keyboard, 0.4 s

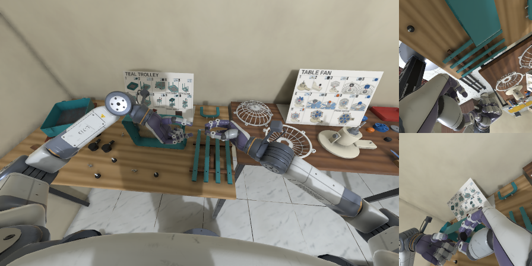R 32 344 311, -100 5 5, 6 14 99, 14, tips 15 31 124, 24 60 125, 7 60 125, -10 43 56, -22 42 51. L -37 347 315, 100 0 -8, 0 -100 9, 20, tips 15 -22 124, 15 -72 125, 7 -43 74, -10 -40 66, -21 -39 60. Base. Head 5 49. Camera 619, 0 76 65, 100 0 0

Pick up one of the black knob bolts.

R> x14 L> z40 thumb 0 25 1 index 4 -23 1 middle -2 -28 42
